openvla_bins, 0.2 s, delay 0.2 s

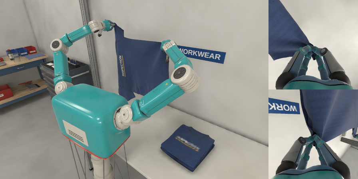R 213 -298 1110, 6 -33 94, -72 -67 -19, 1, tips 0 -5 123, 7 0 128, 0 10 126, -6 0 127. L -177 -519 1325, 48 -36 80, -86 -4 50, 0, tips 0 4 124, 7 0 125, 0 -9 126, -8 0 127. Base. Camera 1014, -4 -88 -48

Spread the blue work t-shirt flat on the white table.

128 128 128 128 128 128 0 128 128 128 128 128 128 128 128 128 128 128 128 128 128 128 128 128 128 0 128 128 128 128 128 128 128 128 128 128 128 128 128 128 128
